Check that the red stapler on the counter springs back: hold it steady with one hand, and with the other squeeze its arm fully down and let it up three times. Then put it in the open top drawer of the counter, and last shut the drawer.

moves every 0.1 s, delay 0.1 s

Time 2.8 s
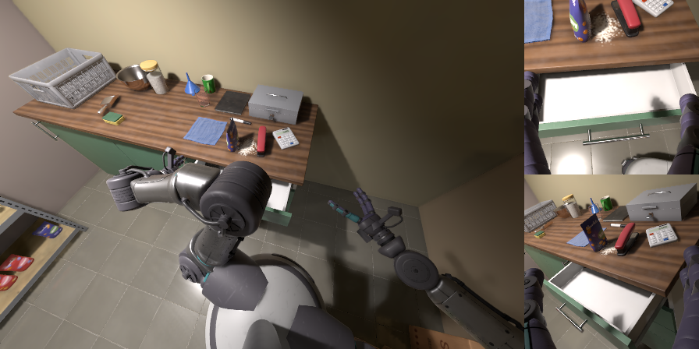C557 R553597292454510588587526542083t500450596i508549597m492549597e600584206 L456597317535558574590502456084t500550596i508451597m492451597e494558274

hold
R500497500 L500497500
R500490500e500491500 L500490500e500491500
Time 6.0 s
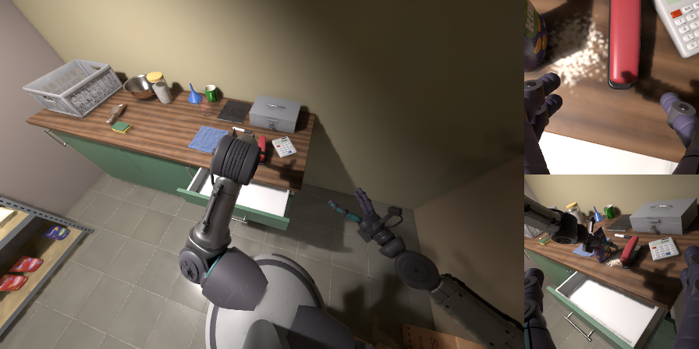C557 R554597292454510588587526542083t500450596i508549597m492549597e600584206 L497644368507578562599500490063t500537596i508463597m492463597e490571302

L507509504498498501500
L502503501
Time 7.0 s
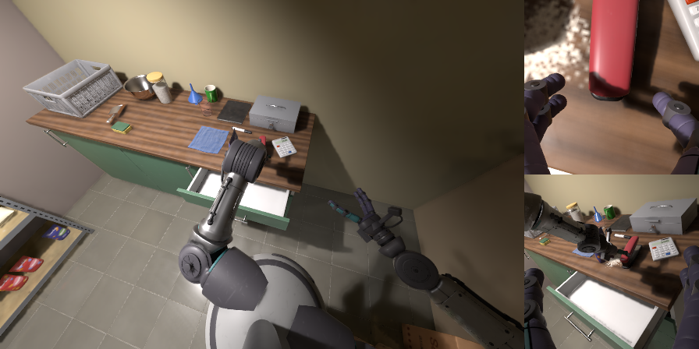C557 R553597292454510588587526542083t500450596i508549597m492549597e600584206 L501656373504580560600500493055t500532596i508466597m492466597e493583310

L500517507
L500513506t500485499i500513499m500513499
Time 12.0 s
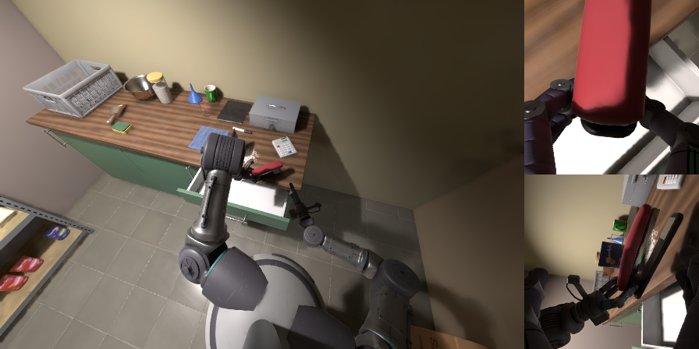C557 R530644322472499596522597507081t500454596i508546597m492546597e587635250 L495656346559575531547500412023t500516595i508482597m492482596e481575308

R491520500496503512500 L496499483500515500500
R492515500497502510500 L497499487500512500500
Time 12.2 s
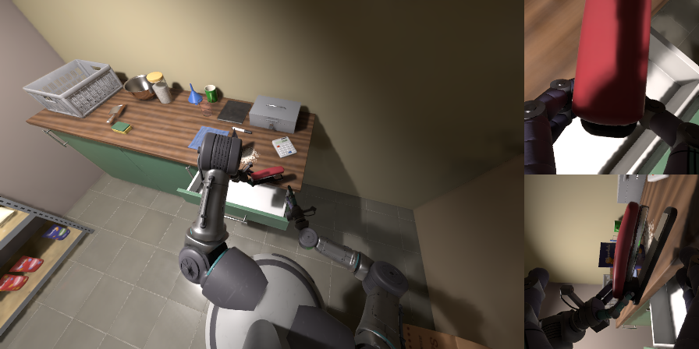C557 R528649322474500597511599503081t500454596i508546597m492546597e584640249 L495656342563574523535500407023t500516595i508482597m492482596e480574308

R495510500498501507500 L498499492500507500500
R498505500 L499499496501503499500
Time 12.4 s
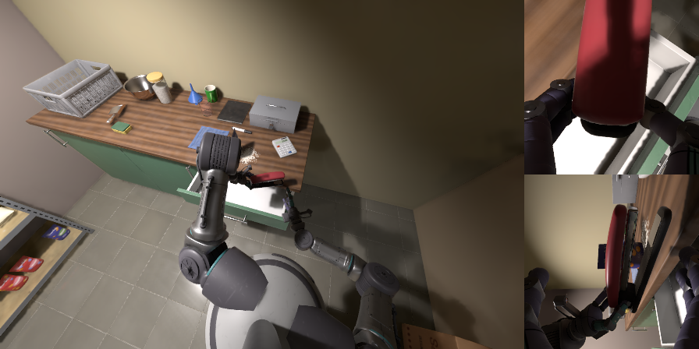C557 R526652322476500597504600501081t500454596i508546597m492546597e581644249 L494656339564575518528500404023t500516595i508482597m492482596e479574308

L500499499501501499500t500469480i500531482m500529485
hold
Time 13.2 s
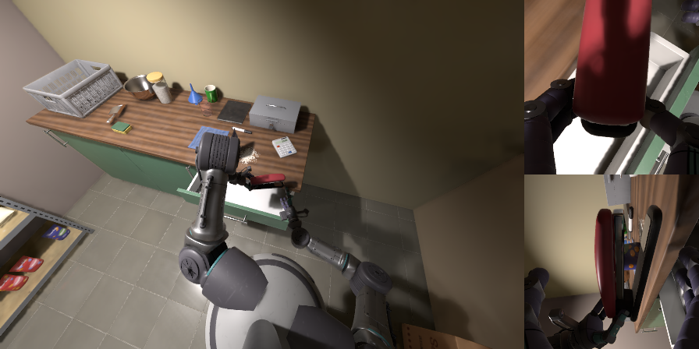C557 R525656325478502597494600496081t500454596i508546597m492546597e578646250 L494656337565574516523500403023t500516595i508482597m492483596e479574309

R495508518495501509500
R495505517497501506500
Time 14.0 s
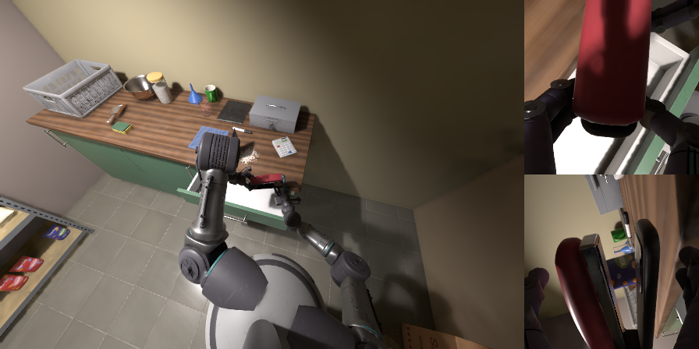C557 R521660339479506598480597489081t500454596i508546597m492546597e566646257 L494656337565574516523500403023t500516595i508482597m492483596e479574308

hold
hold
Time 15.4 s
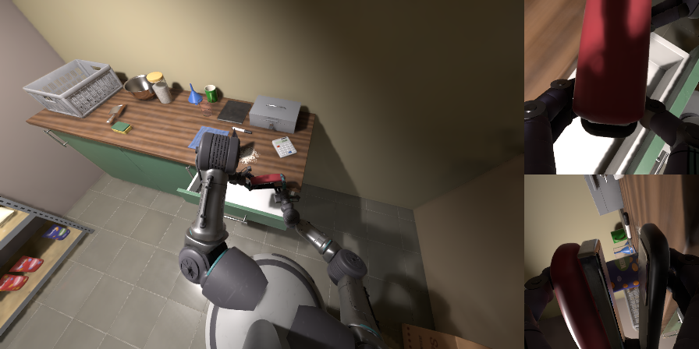C557 R520660342479506598480597489060t500462596i508534597m492534597e564646258 L494656337565574516523500403023t500516595i508482597m492483596e479574308

Rt500499500i500495500m500495500
Rt500509500i500494500m500494500
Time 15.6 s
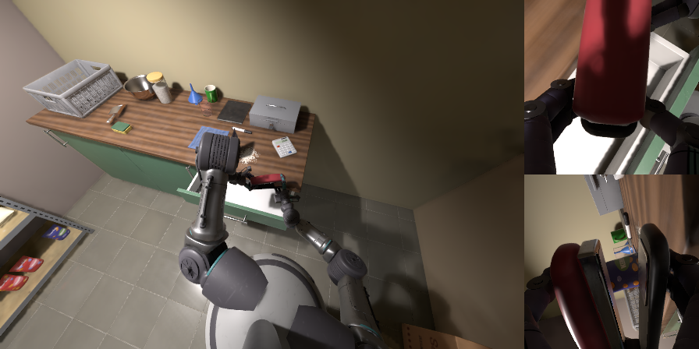C557 R520660342479506598480597489059t500462596i508532597m492532597e564646258 L494656337565574516523500403023t500516595i508482597m492483596e479574308

Rt500527497i500483498m500482498
Rt500541488i500472493m500472493
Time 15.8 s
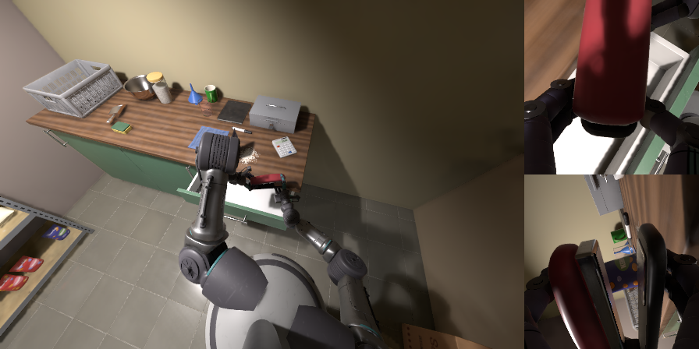C557 R520660342479506598480597489058t500462596i508531597m492531597e564646258 L494656337565574516523500403023t500516595i508482597m492483596e479574308

Rt500540486i500470491m500469491
Rt500534484i500469488m500468487 L500499500
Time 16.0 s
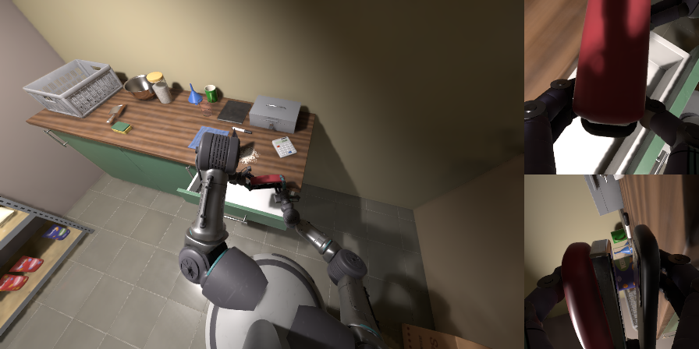C557 R521660342479506598480597489041t500473596i508525596m492526597e564646258 L494656337565574516523500403023t500516595i508482597m492483596e479574309

Rt500535481i500467486m500465485 Lt500469481i500531480
Rm500466485
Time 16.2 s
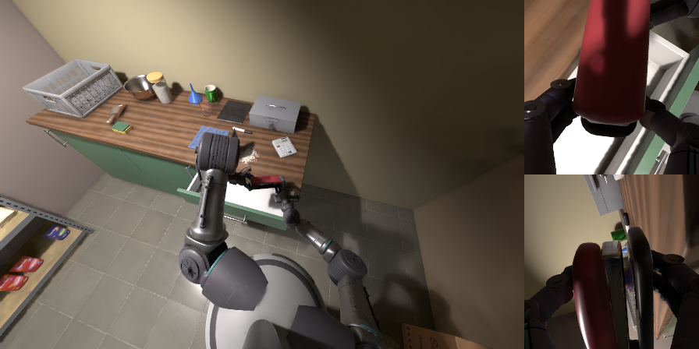C557 R521660342479506598480597489037t500475596i508523596m492524596e564646258 L494656337565574515523500403023t500516595i508482597m492483596e479574309

Rt500535480
hold
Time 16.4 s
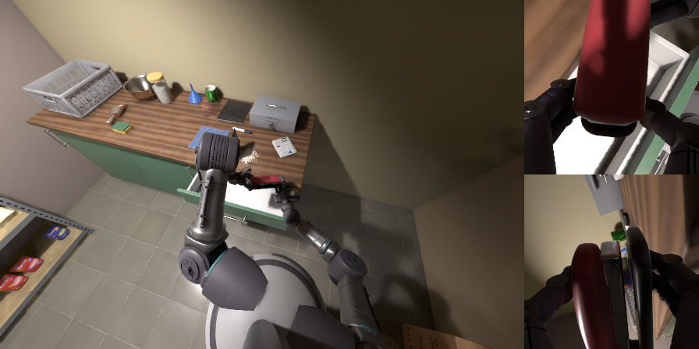C557 R521660342479506598480597489036t500475596i508522596m492523596e564646258 L494656337565574515523500403023t500517595i508483597m492483596e479574309

Rt500521494i500483496m500482496
Rt500500501i500499500m500500501
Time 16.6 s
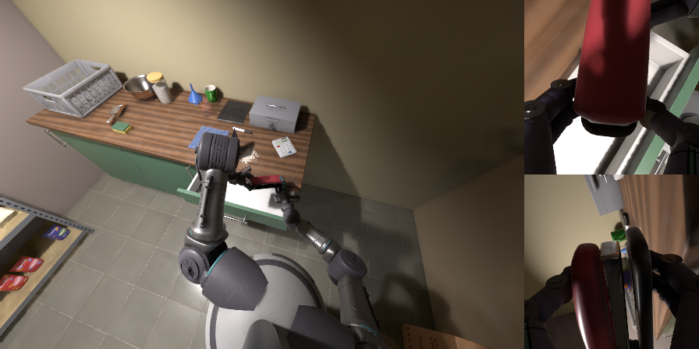C557 R521660342479506598480597489037t500475595i508522596m492523596e564646258 L494656337565574515523500403023t500517595i508483597m492483596e479574309

Rt500499500i500501500m500501500
hold
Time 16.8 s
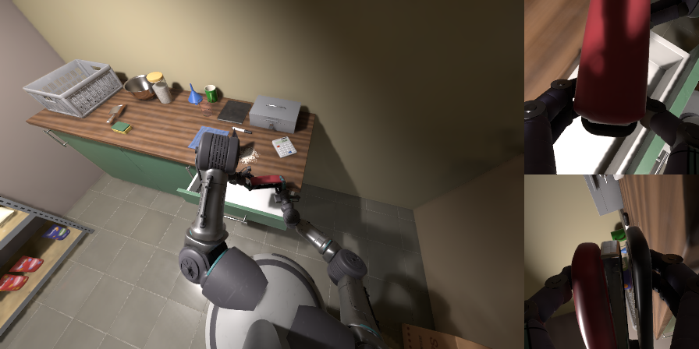C557 R521660342479506598480597489038t500474596i508523597m492524597e564646258 L494656337565574515523500403023t500517595i508483597m492483596e479574309

Rt500504499i500497499m500498499
Rt500505500i500496500
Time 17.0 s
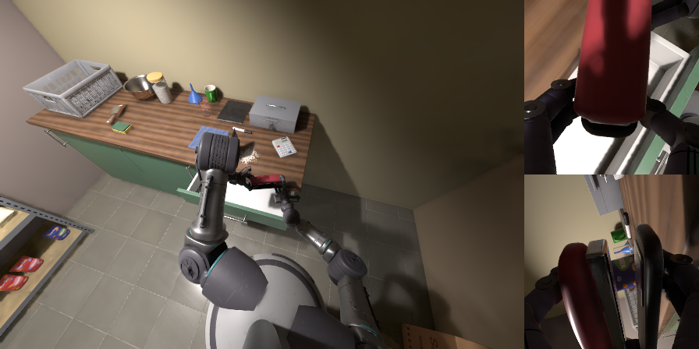C557 R520660342479506597480597489051t500467596i508529597m492530597e564646258 L494656337565574516523500403023t500517595i508483597m492483596e479574309

Rt500503500i500499500m500499500
Rt500500501i500503500m500503500
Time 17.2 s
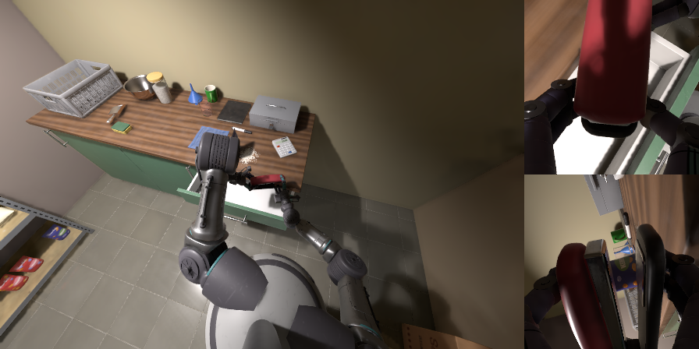C557 R520660342479506597480597489053t500466596i508530597m492530597e564646258 L494656337565574516523500403023t500517595i508483597m492483596e479574309

Rt500497500i500506500m500506500
Ri500506500m500506500
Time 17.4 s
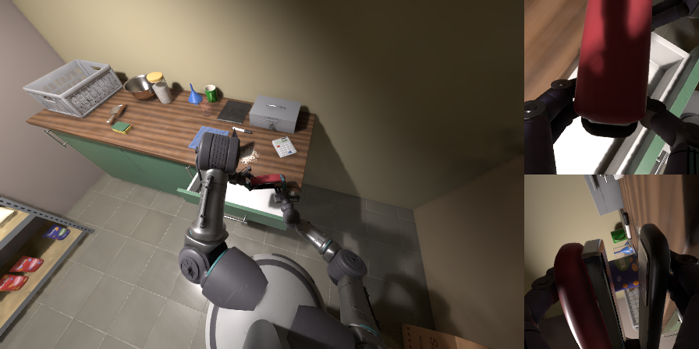C557 R520660342479506597480597489058t500464596i508533597m492533597e564646258 L494656337565574516523500403023t500517595i508483597m492483596e479574309

Rt500499500
Ri500501500m500501500
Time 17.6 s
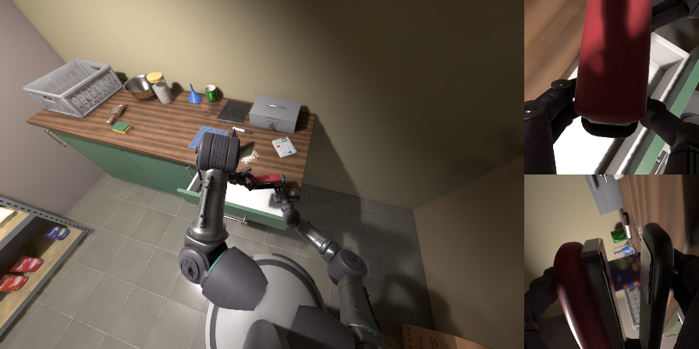C557 R520660342479506597480597489062t500463596i508536597m492536597e564646258 L494656337565574516523500403023t500517595i508483597m492483596e479574309

Rm500499500
Ri500499500
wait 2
Rt500504500i500496500m500496500
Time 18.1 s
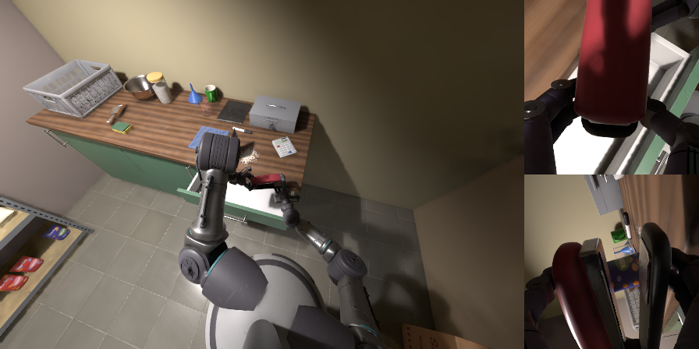C557 R520660342479506598480597489063t500462596i508537597m492536597e564646258 L494656337565574516523500403023t500517595i508483597m492483596e479574309

Rt500505500i500495500m500495500
Ri500495500m500495500
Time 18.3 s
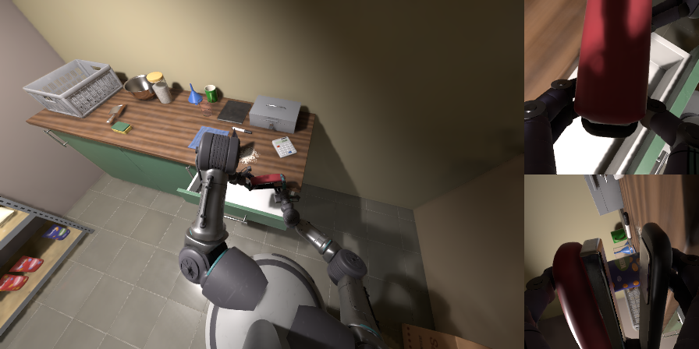C557 R520660342479506598480597489060t500464596i508535597m492535597e564646258 L494656337565574516523500403023t500517595i508483597m492483596e479574309

Rt500499500i500499500m500499500
Rt500515500i500488500m500488500
Rt500531494i500476497m500476497
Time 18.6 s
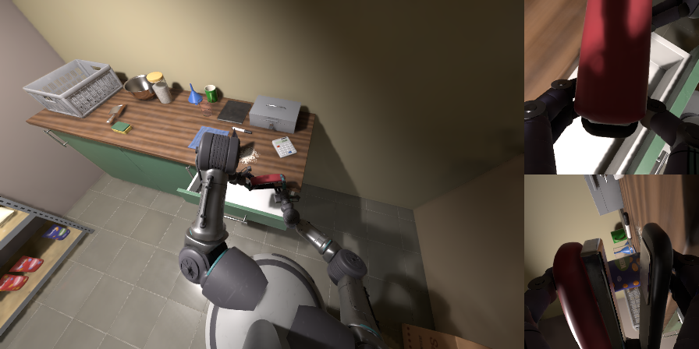C557 R520660342479506598480597489059t500464596i508534597m492534597e564646258 L494656337565574516523500403023t500517595i508483597m492483596e479574309

Rt500542485i500467492m500467492 Li500531479m500528487
Rt500536485m500470491
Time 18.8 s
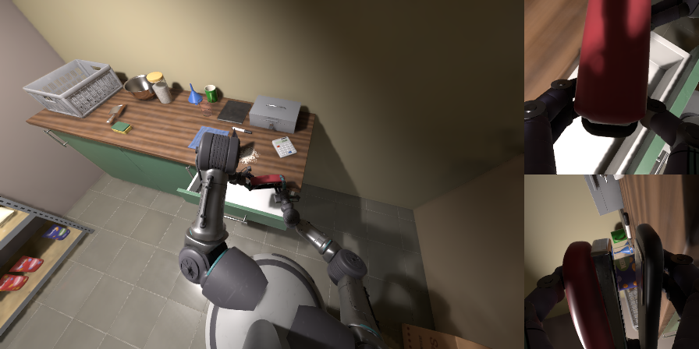C557 R521660342479506598480597489043t500473596i508526597m492527597e564646258 L494656337565574516523500403023t500517595i508483597m492483596e479574309

Rt500535480i500468487m500466486
Ri500467486
hold
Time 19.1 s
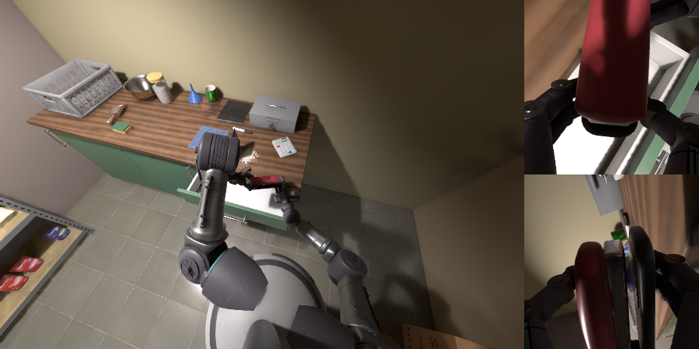C557 R521660342479506598480597489037t500476596i508524596m492525596e564646258 L494656337565574515523500403023t500517595i508483597m492483596e479574309

Ri500468487
hold
Rt500520494i500483496m500481496
Rt500499500i500499500m500499500
Ri500501500m500501500
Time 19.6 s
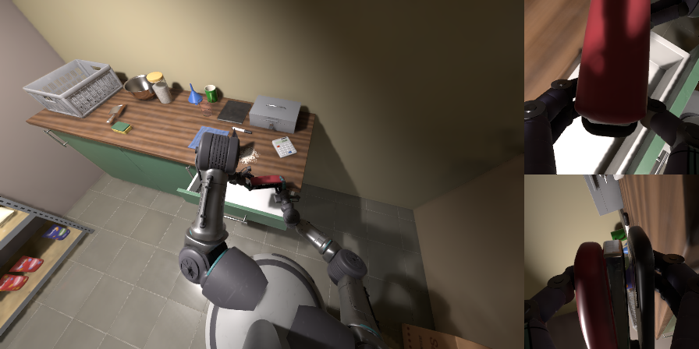C557 R521660342479506598480597489037t500476595i508524596m492525597e564646258 L494656337565574515523500403023t500517595i508483597m492483596e479574309

hold
Rt500504500i500498500m500498500
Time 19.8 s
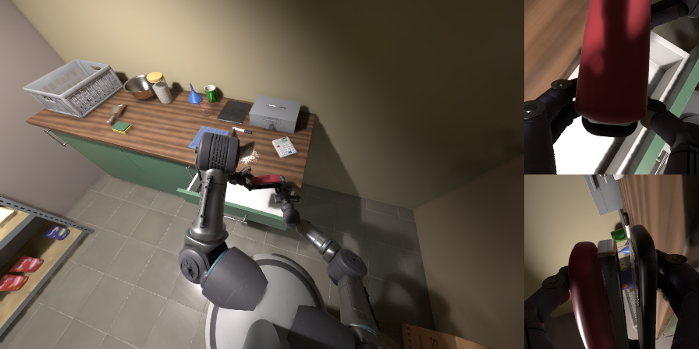C557 R520660342479506597480597489047t500470596i508528597m492528597e564646258 L494656337565574516523500403023t500517595i508483597m492483596e479574309

Rm500497500
Rt500502500i500499500m500499500
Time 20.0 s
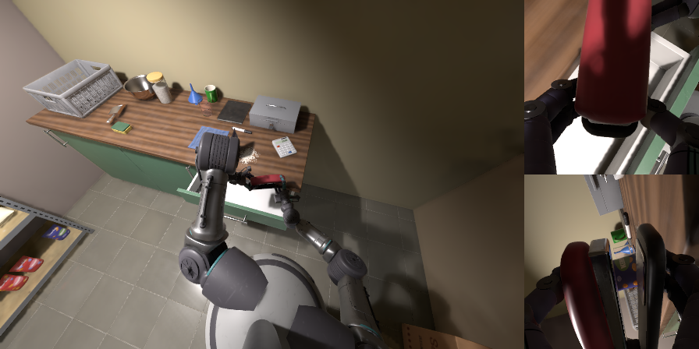C557 R520660342479506597480597489051t500468596i508530597m492531597e564646258 L494656337565574516523500403023t500517595i508483597m492483596e479574309

Rt500499500i500502500m500503500
Rt500496500i500505500m500506500
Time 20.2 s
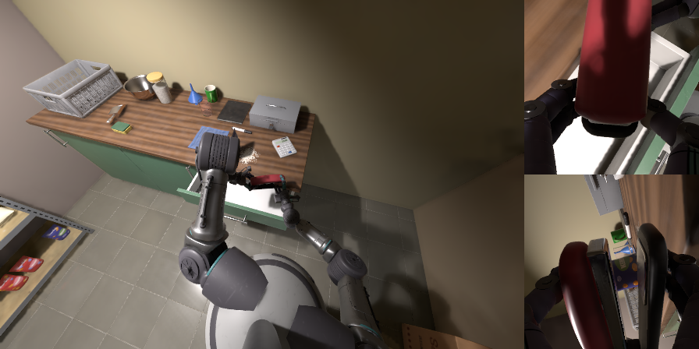C557 R520660342479506597480597489053t500467596i508531597m492532597e564646258 L494656337565574516523500403023t500517595i508483597m492483596e479574309

Rt500497500i500505500m500506500
hold
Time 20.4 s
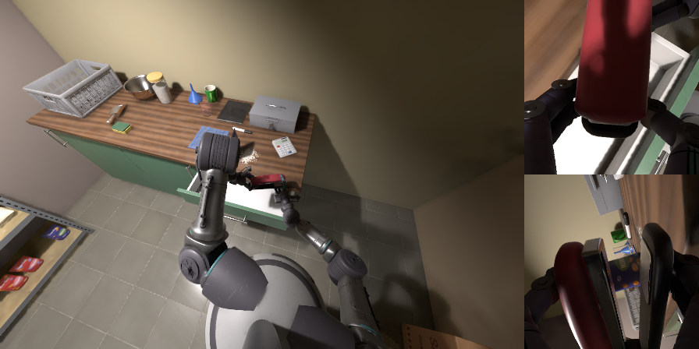C557 R520660342479506597480597489059t500464596i508535597m492535597e564646258 L494656337565574516523500403023t500517595i508483597m492483596e479574309

Ri500501500m500501500
Rm500499500
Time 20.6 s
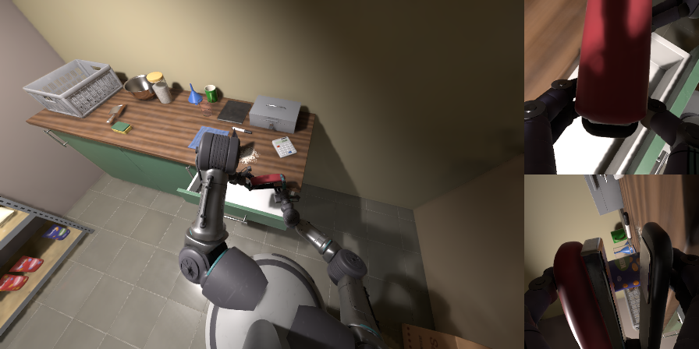C557 R520660342479506597480597489063t500463596i508537597m492538597e564646258 L494656337565574516523500403023t500517595i508483597m492483596e479574309

Ri500499500m500498500
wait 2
Rt500504500i500497500m500497500
Ri500495500m500495500
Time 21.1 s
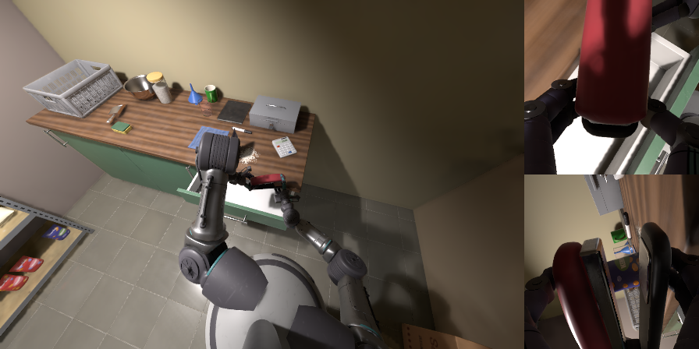C557 R520660342479506598480597489063t500463596i508536597m492537597e564646258 L494656337565574516523500403023t500517595i508483597m492483596e479574309

Rt500504500i500495500m500495500
Rt500499500i500495500m500495500
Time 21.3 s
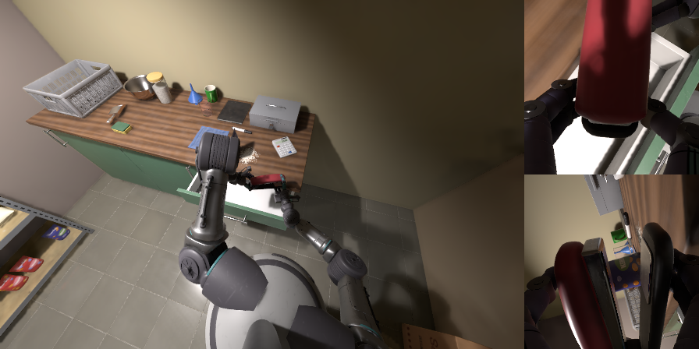C557 R520660342479506598480597489059t500464596i508535597m492535597e564646258 L494656337565574516523500403023t500517595i508483597m492483596e479574309

Rt500507501i500494500m500494500
Rt500525497i500482499m500482499
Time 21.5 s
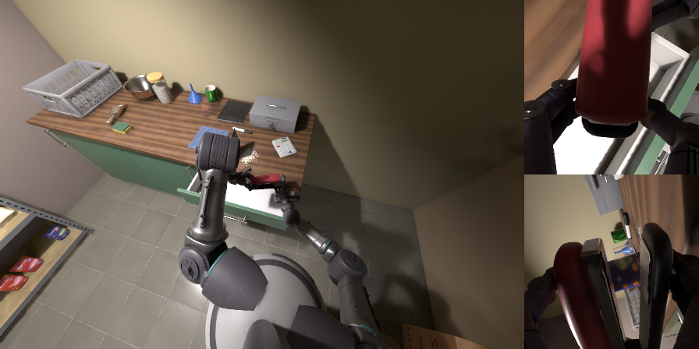C557 R520660342479506598480597489059t500464596i508534597m492533597e564646258 L494656337565574516523500403023t500517595i508483597m492483596e479574309

Rt500540489i500472495m500472495
Rt500540485i500470492m500469492
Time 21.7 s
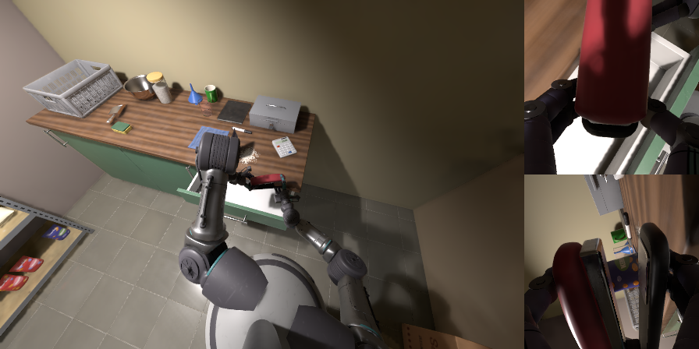C557 R520660342479506598480597489054t500466596i508531597m492531597e564646258 L494656337565574516523500403023t500517595i508483597m492483596e479574309

Rt500533484i500469489m500468488
Rt500535480i500467486m500465485
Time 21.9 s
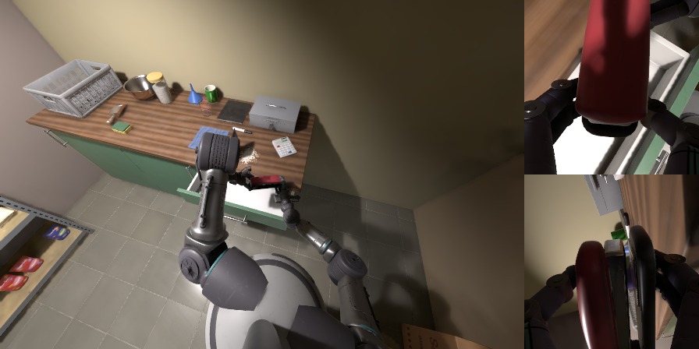C557 R521660342479506598480597489037t500477596i508525597m492526597e564646258 L494656337565574515523500403023t500517595i508483597m492483596e479574309

hold
Rt500535480
hold
Rt500520493i500482496m500481496
Rt500500501i500499500m500499500
Rt500499500i500501500m500501500
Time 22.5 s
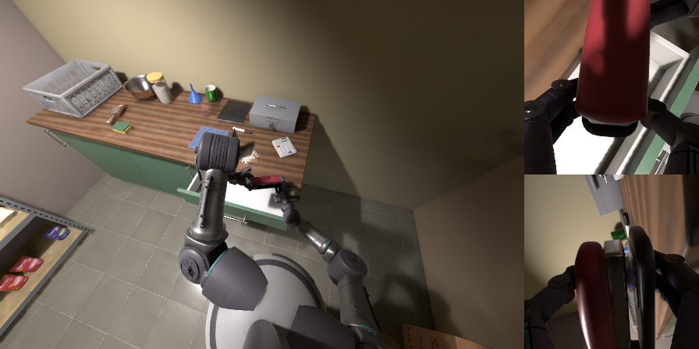C557 R521660342479506598480597489037t500476596i508524597m492525597e564646258 L494656337565574515523500403023t500517595i508483597m492483596e479574309

hold
Rt500504500i500498500m500498500 Lm500527488
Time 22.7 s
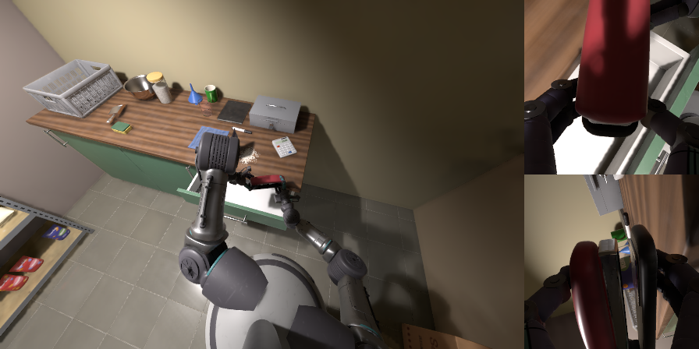C557 R521660342479506597480597489042t500473596i508526597m492527597e564646258 L494656337565574515523500403023t500517595i508483597m492483596e479574309

Rt500505500m500497500
Rt500503500i500499500m500499500
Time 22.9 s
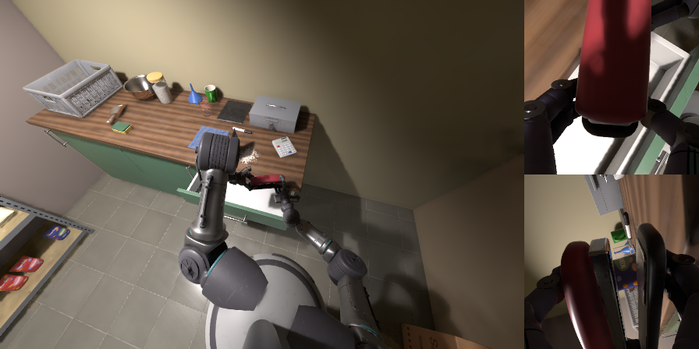C557 R520660342479506598480597489051t500468596i508531597m492531597e564646258 L494656337565574516523500403023t500517595i508483597m492483596e479574309

Rt500499500i500502500m500503500
Rt500495500i500506500m500507500
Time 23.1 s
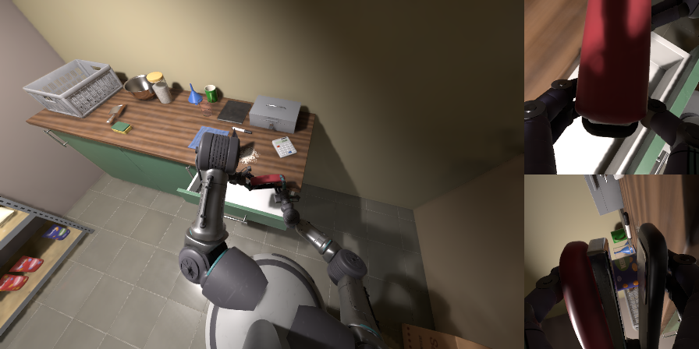C557 R520660342479506598480597489053t500467596i508532597m492532597e564646258 L494656337565574516523500403023t500517595i508483597m492483596e479574309

Rt500493500i500508500m500510500
Rt500494500i500508500
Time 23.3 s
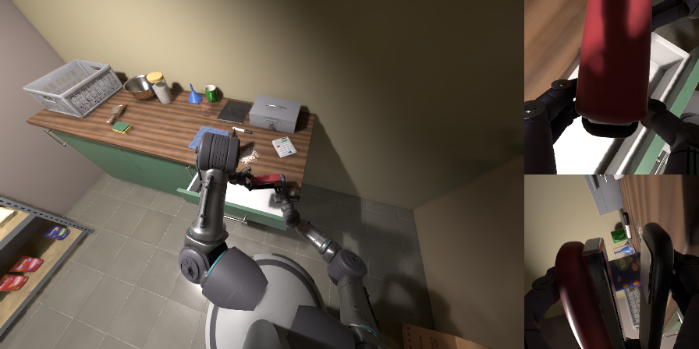C557 R520660342479506597480597489060t500464596i508535597m492535597e564646258 L494656337565574516523500403023t500517595i508483597m492483596e479574309

Rt500496500i500503500m500502500
Rt500499500
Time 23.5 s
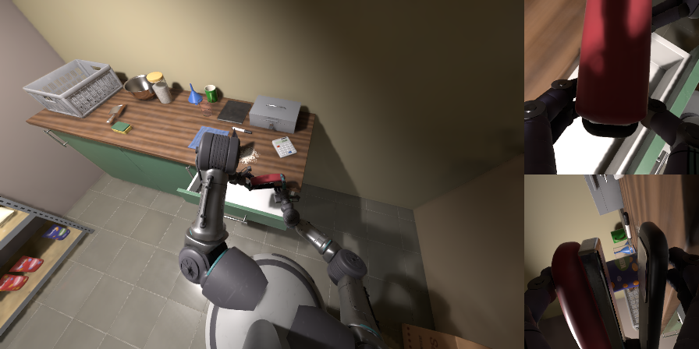C557 R520660342479506597480597489069t500460596i508540597m492541597e564646258 L494656337565574516523500403023t500517595i508483597m492483596e479574309

hold
Rt500501500i500499500
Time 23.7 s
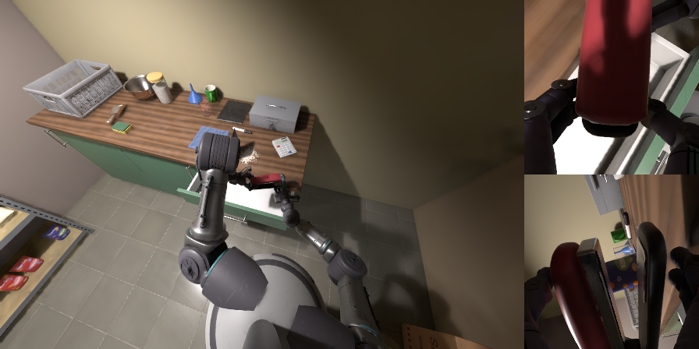C557 R520660342479506597480597489071t500459596i508541597m492541597e564646258 L494656337565574516523500403023t500517595i508483597m492483596e479574309

Rm500499500
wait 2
R502499492
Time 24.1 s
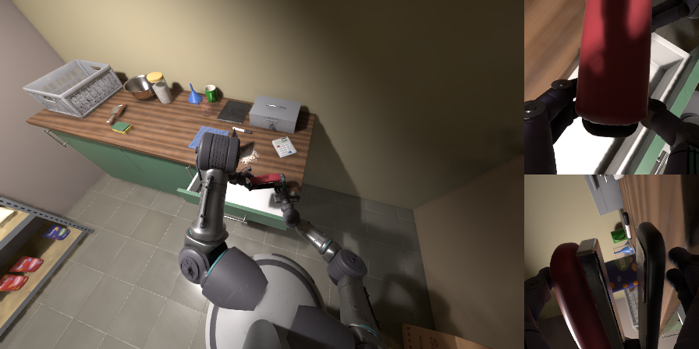C557 R520660342479506598480597489069t500460596i508540597m492540597e564646258 L494656337565574516523500403023t500517595i508483597m492483596e479574309

R504498482
R506498472
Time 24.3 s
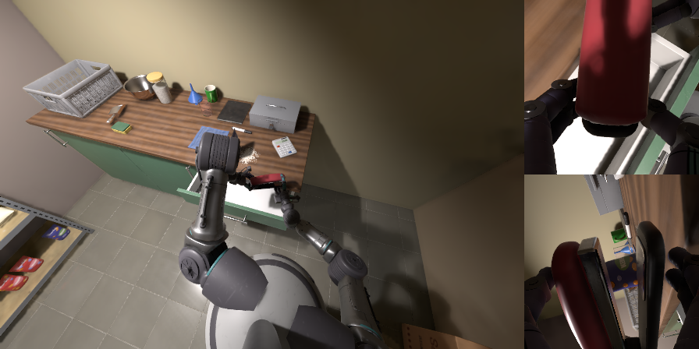C557 R521660341479506597480597489069t500460596i508540597m492539597e565646257 L494656337565574516523500403023t500517595i508483597m492483596e479574308

R508498465
R509497461
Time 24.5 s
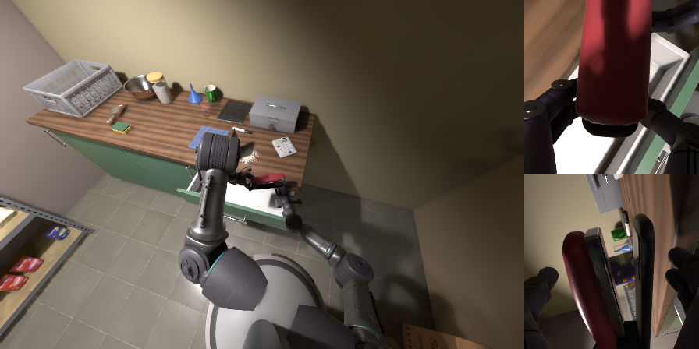C557 R522660337479506598480597489069t500460596i508540597m492539597e570647255 L494656337565574516523500403023t500517595i508483597m492483596e479574309

R508497459
R509499455 L498499501500503499500
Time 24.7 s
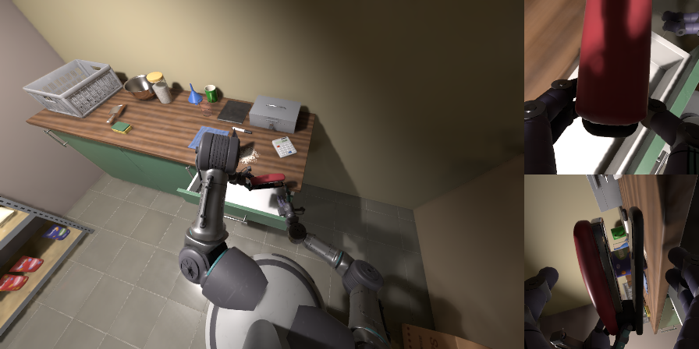C557 R524659326479506598480597489069t500460596i508540597m492539597e576648250 L494656337565574516523500403023t500517595i508483597m492483596e479574309

R510500451 L495500502500506499500
R509499451 L492501504500510498500
